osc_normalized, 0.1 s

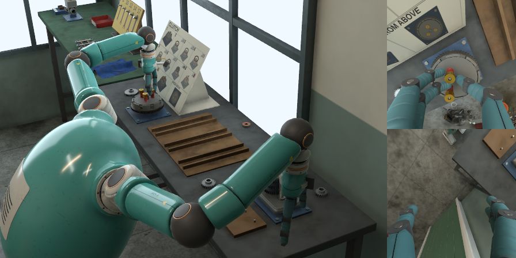R 429 -475 225, 1 1 -100, 65 76 1, 126, tips 0 -75 146, 12 74 147, -12 74 147. L 375 628 100, 0 0 -100, -43 -90 0, 13, tips 0 17 144, 12 -20 147, -12 -6 142. Base. Camera -112 -1412 1070, 27 83 -49, 94 -33 -4

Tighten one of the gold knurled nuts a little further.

[0.000, 0.000, 0.000, 0.000, 0.000, 0.000, -1.00, 0.000, 0.000, 0.000, 0.000, 0.000, 0.000, 0.000, 0.000, 0.000, -0.001, 0.001, 0.011, 0.000, 0.000, 0.000, 0.75, 0.000, 0.000, 0.000, 0.000, 0.000, 0.000, 0.000, 0.000, 0.000, 0.000, 0.000, 0.000]
